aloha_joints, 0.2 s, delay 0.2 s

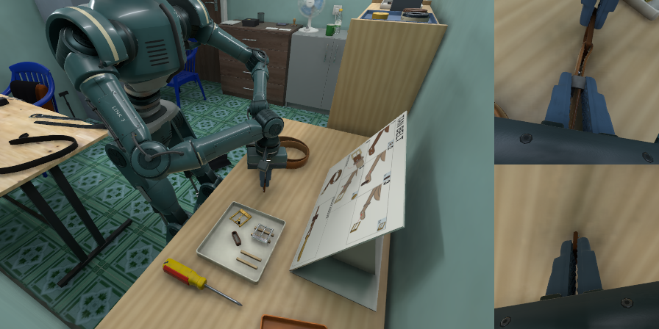R joints 46 20 -53 84 -133 101 112, 484 -113 40, -1 -1 -100, -91 -42 1, 5. L joints 53 32 -89 99 -134 29 13, 450 -32 32, 33 -68 -66, -90 -43 0, 13. Torso joints 434. Base. Camera 650 -655 568, -30 72 -63, 92 38 -1
[0.933, 0.562, -1.557, 1.728, -2.340, 0.500, 0.225, 0.12, 0.799, 0.344, -0.929, 1.468, -2.325, 1.757, 1.955, 0.04, 0.434, 0.000, 0.000, 0.000]

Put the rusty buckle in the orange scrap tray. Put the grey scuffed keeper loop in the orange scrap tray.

[0.924, 0.594, -1.556, 1.756, -2.344, 0.496, 0.221, 0.00, 0.799, 0.344, -0.929, 1.468, -2.324, 1.758, 1.955, 0.00, 0.434, 0.000, 0.000, 0.000]
